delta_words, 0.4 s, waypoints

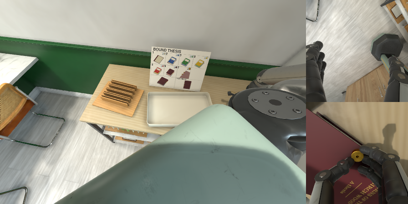R 564 722 399, -1 100 0, 38 0 92, 13, tips 0 -14 144, 23 14 147, 0 17 147, -23 7 144. L -670 419 -86, 0 100 0, 85 0 52, 126, tips 0 76 145, 23 -74 147, 0 -74 147, -23 -74 147. Base. Head -32 58. Camera 1552, 0 85 52, 100 0 0

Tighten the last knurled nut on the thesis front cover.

R left 6 up 1 near 3 cw 33 close 13t500510496i500492497m500491497r500500499 L right 0 tipaway 0 B500500501 E501500
